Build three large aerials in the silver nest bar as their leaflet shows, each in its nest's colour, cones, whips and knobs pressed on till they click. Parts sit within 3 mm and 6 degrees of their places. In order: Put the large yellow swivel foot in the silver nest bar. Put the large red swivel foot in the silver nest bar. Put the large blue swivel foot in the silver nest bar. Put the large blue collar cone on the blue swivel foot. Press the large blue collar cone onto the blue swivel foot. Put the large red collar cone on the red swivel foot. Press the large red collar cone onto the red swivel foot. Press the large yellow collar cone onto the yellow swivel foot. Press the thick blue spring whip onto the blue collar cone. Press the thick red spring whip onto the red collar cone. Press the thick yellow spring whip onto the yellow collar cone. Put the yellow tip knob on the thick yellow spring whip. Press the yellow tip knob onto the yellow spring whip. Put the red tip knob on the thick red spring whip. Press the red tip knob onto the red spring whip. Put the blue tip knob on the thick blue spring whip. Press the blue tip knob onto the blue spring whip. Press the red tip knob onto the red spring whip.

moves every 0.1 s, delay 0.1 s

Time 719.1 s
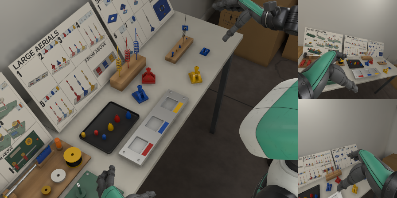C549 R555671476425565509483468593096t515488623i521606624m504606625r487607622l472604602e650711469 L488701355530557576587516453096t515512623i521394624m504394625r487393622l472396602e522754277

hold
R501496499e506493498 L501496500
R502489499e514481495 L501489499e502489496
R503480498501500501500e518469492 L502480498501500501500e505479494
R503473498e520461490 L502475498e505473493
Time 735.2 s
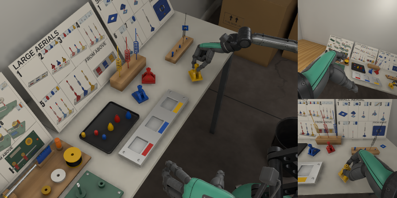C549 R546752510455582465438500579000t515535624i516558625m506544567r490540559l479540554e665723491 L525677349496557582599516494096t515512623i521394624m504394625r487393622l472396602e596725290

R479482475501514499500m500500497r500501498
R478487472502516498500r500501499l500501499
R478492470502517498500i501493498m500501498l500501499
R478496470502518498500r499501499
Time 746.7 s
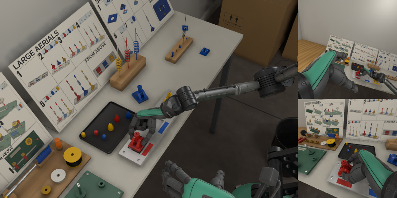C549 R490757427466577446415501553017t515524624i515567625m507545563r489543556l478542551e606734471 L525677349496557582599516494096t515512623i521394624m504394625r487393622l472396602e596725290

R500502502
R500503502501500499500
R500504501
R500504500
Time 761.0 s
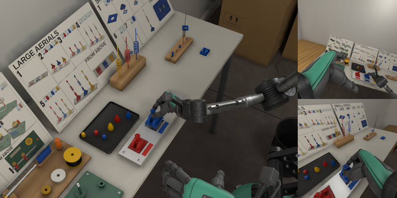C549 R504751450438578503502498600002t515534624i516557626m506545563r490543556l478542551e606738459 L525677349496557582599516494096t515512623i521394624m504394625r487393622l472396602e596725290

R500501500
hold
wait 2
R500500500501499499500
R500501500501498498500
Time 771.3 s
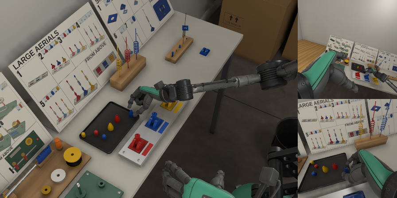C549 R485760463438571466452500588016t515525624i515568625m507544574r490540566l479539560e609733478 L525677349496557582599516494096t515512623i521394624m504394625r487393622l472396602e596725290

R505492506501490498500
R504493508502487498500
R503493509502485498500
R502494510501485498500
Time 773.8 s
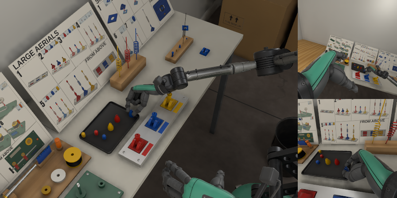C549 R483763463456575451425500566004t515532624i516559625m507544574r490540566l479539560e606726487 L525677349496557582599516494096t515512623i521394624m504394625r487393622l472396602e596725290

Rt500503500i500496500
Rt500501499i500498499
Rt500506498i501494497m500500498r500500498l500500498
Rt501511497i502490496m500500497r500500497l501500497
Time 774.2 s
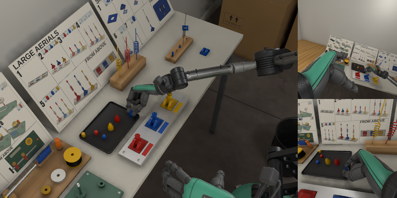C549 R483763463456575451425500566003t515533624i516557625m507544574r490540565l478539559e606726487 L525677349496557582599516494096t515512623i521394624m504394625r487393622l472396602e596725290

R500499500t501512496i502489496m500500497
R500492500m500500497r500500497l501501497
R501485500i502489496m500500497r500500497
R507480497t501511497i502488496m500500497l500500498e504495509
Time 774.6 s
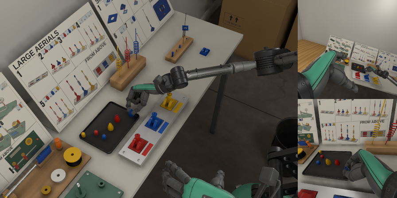C549 R483760463456575451425500567001t515535623i516557625m507544570r491540561l479540555e606725488 L524677349496557582599516494096t515512623i521394624m504394625r487393622l472396602e596725290

R514479492m500500497r500500497l500500498
R522475486t501512497m500500497l500500498
R528471483m500500497r499501497l500501498
R531471482
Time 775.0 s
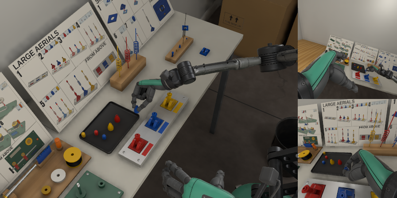C549 R491750458456575451426500567001t515535624i517556625m507544566r490540558l479540553e612724492 L525677349496557582599516494096t515512623i521394624m504394625r487393622l472396602e596725290

R530474483m500500497l500501498
R526480485
R520486488500499500500t502512496m500501498r500501499l500501499
R512495492
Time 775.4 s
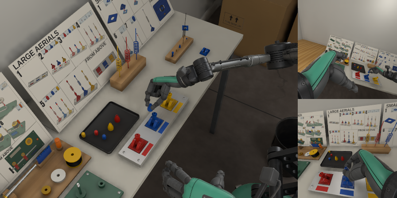C549 R502741452456575451425499567001t515535624i517556625m507544563r490541557l478541551e618724495 L525677349496557582599516494096t515512623i521394624m504394625r487393622l472396602e596725290

R506503496
R503505498r500502499e503499502
Re501498502
hold
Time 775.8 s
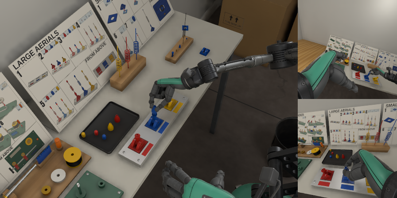C549 R504742451456575451425499566001t515535624i517556625m507545563r490543556l478542551e619724495 L525677349496557582599516494096t515512623i521394624m504394625r487393622l472396602e596725290

hold
R500502500499500500500
R500504500498500499500
R500504500
R500502500
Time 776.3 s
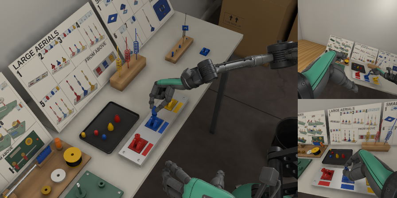C549 R504744451457575450425501566001t515535624i517556625m507545563r490543556l478542551e620724495 L525677349496557582599516494096t515512623i521394624m504394625r487393622l472396602e596725290

R500503500
R500504500
R500504500
R500504500
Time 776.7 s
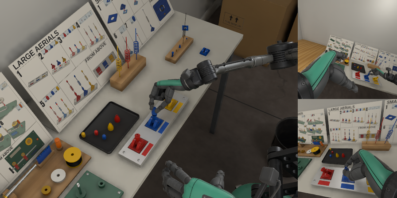C549 R504745451457575449425501566001t515535624i517556625m507545563r490543556l478542551e620725495 L525677349496557582599516494096t515512623i521394624m504394625r487393622l472396602e596725290

R500503500t503512496
hold
hold
hold
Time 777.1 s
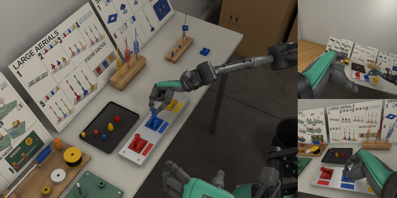C549 R504746451457575450425501566001t516535624i517557625m507545563r490543556l478542551e620725495 L525677349496557582599516494096t515512623i521394624m504394625r487393622l472396602e596725290

Rt501506498i501494498
Rt499500500i500499500
Rt500499500i500501500
Rt500499500i500502500
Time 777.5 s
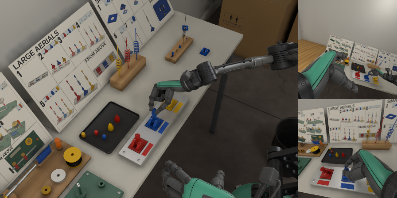C549 R504746451457575450425501566003t515534624i517557625m507545563r490543556l478542551e620725494 L525677349496557582599516494096t515512623i521394624m504394625r487393622l472396602e596725290

Rt501498500i500502500
Rt501497500i500503500
Rt500492500i499508500m500499504r500498504l501498502
Rt499494500i499508500r500499504l500499503
Ri499506500m499499508r500498507l500498506
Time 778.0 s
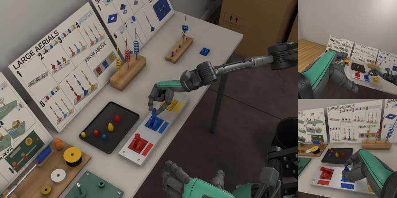C549 R504746451457575450425501566011t516528624i516564625m507544565r490542558l478541552e620725494 L525677349496557582599516494096t515512623i521394624m504394625r487393622l472396602e596725290

Rm499499507l500499504
Ri499501500m500500506r500500503
Rm500500502r500500502l501500502
Rm500500502r500500502
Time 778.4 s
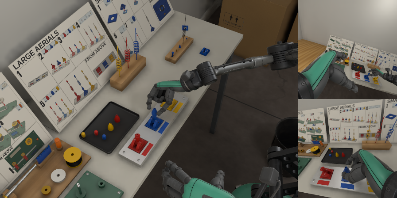C549 R504746451457575449425501566016t515526624i515568625m506543573r490541564l479539558e620725494 L525677349496557582599516494096t515512623i521394624m504394625r487393622l472396602e596725290

hold
Rr500500502l500500501
hold
Rl500500501
R501500500
R502500501
Rt500504500i500495500
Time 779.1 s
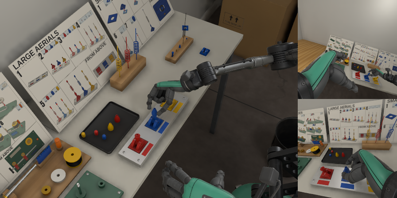C549 R504746451457575450425501566015t515526624i515568625m506543574r490541566l479539560e620725495 L525677349496557582599516494096t515512623i521394624m504394625r487393622l472396602e596725290

hold
Rt500504500i500494500
Rt500504500i501494500
Ri501494500
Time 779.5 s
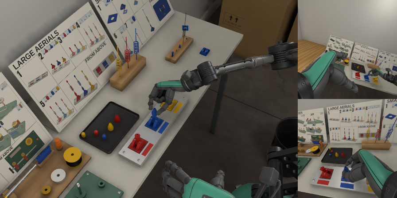C549 R504746451457575449425501566008t515530624i515562626m506543574r490541566l479539560e620725495 L525677349496557582599516494096t515512623i521394624m504394625r487393622l472396602e596725290

Rt500503500i501494500
Rt499504500i500494500
Rt500504500i500499500
Rt500502499i500496498
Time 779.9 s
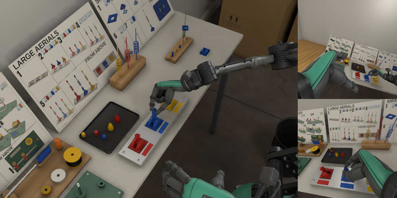C549 R504746451457575450425501566003t515533625i516558626m506543574r490541566l479539560e620725495 L525677349496557582599516494096t515512623i521394624m504394625r487393622l472396602e596725290

Rt501506498i502491497m500500499r500500498l500500499
Rt501510496i502486495m500500497r500500497l501500497
Rt501513496
Rt501513496i502487495m500500497r500500497l501501497
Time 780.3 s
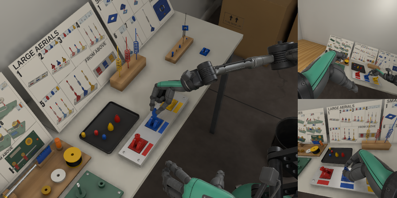C549 R504746451457575450425501566002t515533624i516556625m506543572r490541564l479539557e620725495 L525677349496557582599516494096t515512623i521394624m504394625r487393622l472396602e596725290

Rt501513496m500500497r500500497l500500498
Ri502486495m500500497l500500498
Rt501514496m500500497r500500497l500500498
Rm500500497l500501498
R500502500t502523491i504478490m500500497r500500497l500501498
R500504500t504534484i507468481m500500497r500501498l500501498
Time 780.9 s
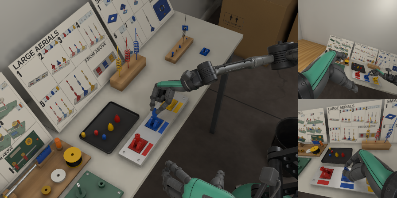C549 R504746451457575449425501566001t515534624i516556626m506544567r490541559l479540553e620725495 L525677349496557582599516494096t515512623i521394624m504394625r487393622l472396602e596725290

R500507500t504534483i507467480
R501509499i506466480m500501498r499501498l500501499
R501511499l500501499
R500513499m500501498r499501499
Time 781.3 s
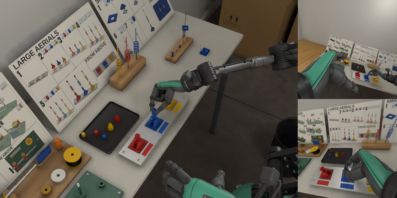C549 R504746451456574449425500566000t516535624i517555625m506544564r490542557l478541552e621725494 L525677349496557582599516494096t515512623i521394624m504394625r487393622l472396602e596725290

R500514499
hold
hold
hold
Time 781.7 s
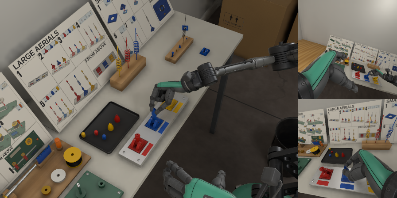C549 R504747451455574449425500566000t517535623i517555625m506545562r490542557l478542551e621726494 L525677349496557582599516494096t515512623i521394624m504394625r487393622l472396602e596725290

R501508499
R501503499
R500499499
R500496499
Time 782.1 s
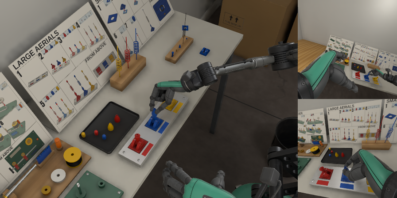C549 R504746451457575450425501566000t516535623i517555625m506545562r490542557l478542551e621725494 L525677349496557582599516494096t515512623i521394624m504394625r487393622l472396602e596725290

R500495499500500500500
hold
hold
Rt505533484i506466480r500501499
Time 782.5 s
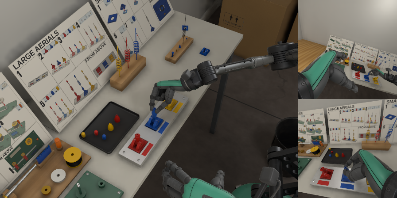C549 R504745451457575450425501566000t515535623i517555625m506545562r490543556l478542551e620725494 L525677349496557582599516494096t515512623i521394624m504394625r487393622l472396602e596725290

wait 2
R501502500t503518494i503482492
R501504500t500501500i501500500r500499500
Rt499499500i499501500
Rt498499500i496502500
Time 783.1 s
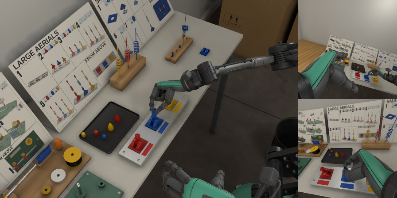C549 R504746451456575450425501566002t516534624i520556626m506545562r490542556l478542551e621725494 L525677349496557582599516494096t515512623i521394624m504394625r487393622l472396602e596725290

Rt500498499i499501499
R501499500t500497499i499502499
R504494504t500491500i498510499m500499504r500499502l501498502
R506488508i498511500m500499506r500499506l500499503e505492510
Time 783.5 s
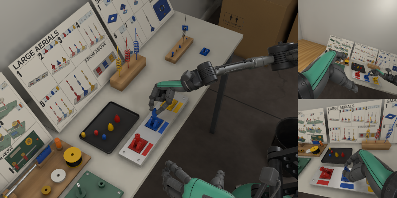C549 R505746451457575449425501566006t515531623i517559625m506545562r490542556l478542551e621725495 L524677349496557582599516494096t515512623i521394624m504394625r487393622l472396602e596725290

R506487511t500495501i498508500m500499508r500500505l501498506e504490512
R502487512t500499501m500499507r500499503l500499504e502491510
R493490516499500501500m500500505r500500502e498493506
R483493519i500499500r500500502l500500502e492494503
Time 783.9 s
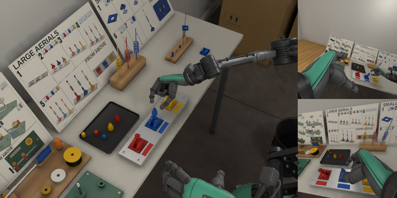C549 R506741455456575450425501566017t515524624i515569625m506543571r490541562l479540556e622722498 L525677349496557582599516494096t515512623i521394624m504394625r487393622l472396602e596725290

R473503517499500501500m500501502r500501503e484498496
R465511513499500502500r500500502e478503490
R461520508498500502500r500500502l501500501e474506484
R460525504498501502500e472507480
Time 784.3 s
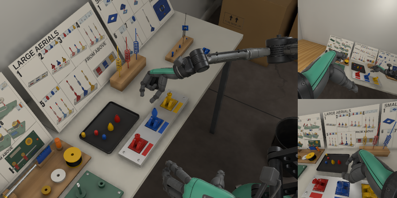C549 R494743463455573448425501566016t515525625i515568625m507544574r490541564l478540558e613722496 L525677349496557582599516494096t515512623i521394624m504394625r487393622l472396602e596725290

R462526501499501502500r500499501l500500501
R467524500r500499501
R475518500
R483512500
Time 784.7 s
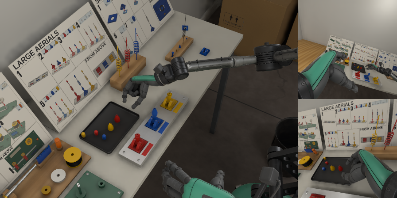C549 R480752463454571447425501566016t515525625i515568625m507544574r490540566l478540559e605723489 L524677349496557582599516494096t515512623i521394624m504394625r487393622l472396602e596725290

R491507499
R496503499
hold
hold
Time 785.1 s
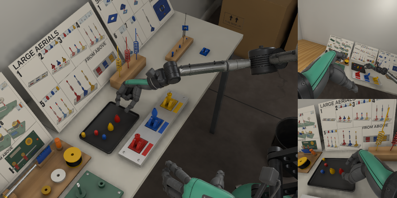C549 R475756463453571447425501567016t515525625i515568625m507544574r490540566l478540559e600723485 L525677349496557582599516494096t515512623i521394624m504394625r487393622l472396602e596725290

hold
R496505496500500501500
R492511492
R490514490
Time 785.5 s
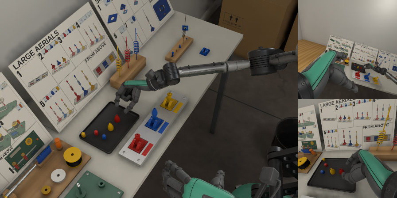C549 R473758461453570447425500566016t515525625i515568625m507544574r490540566l478540559e599723483 L525677349496557582599516494096t515512623i521394624m504394625r487393622l472396602e596725290

R490513491t500504500i499499500
R491511492t501506500i500496500
R493509493t500506500
R497505495t500505500i500496500
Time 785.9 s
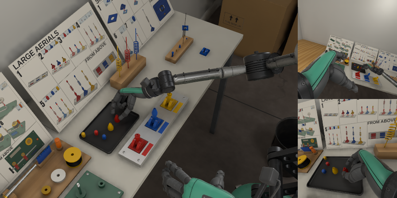C549 R469763458453570447425500566010t515530625i515565625m507544574r490540566l478540559e595724478 L525677349496557582599516494096t515512623i521394624m504394625r487393622l472396602e596725290

Rt500505500i500496500
R500500500t500505500i500496500
R500500500t500505500i501496500
Rt500505499i501496500
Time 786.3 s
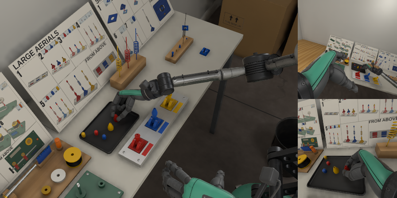C549 R469764457453570447425500567003t515535625i515562625m507544574r490540566l478540559e595724478 L525677349496557582599516494096t515512623i521394624m504394625r487393622l472396602e596725290

Rt500502499i500499500
Rt500507498i500494498m500500499r500500499l501500499
Rt501511496i501489496m500500497r500500497l501500497
Rt501514495i502486495
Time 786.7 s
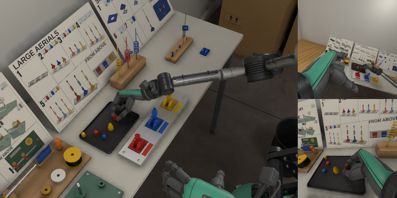C549 R469764457453570447425500567000t515537624i516560625m507544573r490540565l479540558e595724478 L525677349496557582599516494096t515512623i521394624m504394625r487393622l472396602e596725290

Rm500500497r500500497
R500499500t501514495m500500497r500500497l500500498
R500492500m500500497l501500498
R501485499m500500497r500500497l501501498
R504479494500499500500m500500497r500500497l500501498
